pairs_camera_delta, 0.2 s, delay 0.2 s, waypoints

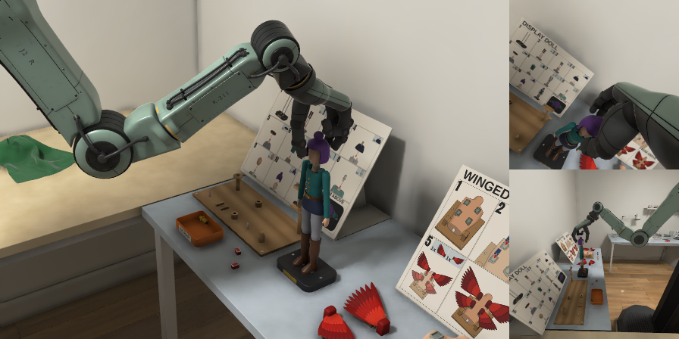R 125 -50 1219, 0 87 49, 83 -28 49, 57, tips 19 18 148, 31 94 150, 8 95 150, -13 48 79. Camera 1590, 2 -88 -47

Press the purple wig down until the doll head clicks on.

position x=+1 y=-35 z=-19 rotation rx=+0.0 ry=+0.0 rz=+0.2 grip=+1 thumb thumb_x=+0 thumb_y=+0 thumb_z=+0 index index_x=+0 index_y=+1 index_z=+0 middle middle_x=+0 middle_y=-1 middle_z=+0 ring ring_x=+0 ring_y=+1 ring_z=-1
